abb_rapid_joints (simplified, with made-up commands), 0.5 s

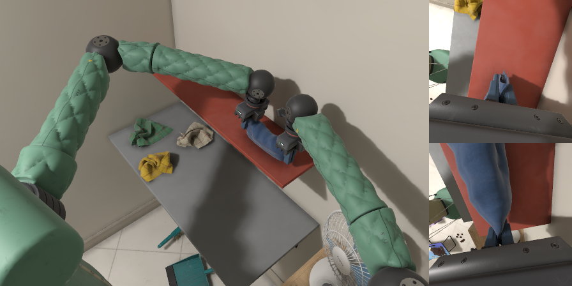R joints 92 16 -85 88 -89 95 -22, 805 107 357, 0 0 -100, 100 6 0, 6. L joints 107 49 -106 102 92 -96 -35, 792 315 358, -1 23 -97, 100 6 0, 7. Torso joints 751. Base. Camera 208 -330 1164, 39 57 -72, 82 -57 0
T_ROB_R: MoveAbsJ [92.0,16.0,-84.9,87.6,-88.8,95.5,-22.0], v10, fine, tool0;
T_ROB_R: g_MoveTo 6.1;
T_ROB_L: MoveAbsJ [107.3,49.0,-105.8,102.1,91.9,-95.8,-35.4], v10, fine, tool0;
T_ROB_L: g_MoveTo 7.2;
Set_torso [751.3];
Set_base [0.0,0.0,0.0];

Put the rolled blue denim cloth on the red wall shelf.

T_ROB_R: MoveAbsJ [91.4,16.0,-85.2,87.6,-89.4,94.9,-22.1], v30, fine, tool0;
T_ROB_R: g_MoveTo 4.1;
T_ROB_L: MoveAbsJ [106.5,49.0,-106.0,102.0,91.2,-95.1,-35.2], v30, fine, tool0;
T_ROB_L: g_MoveTo 5.0;
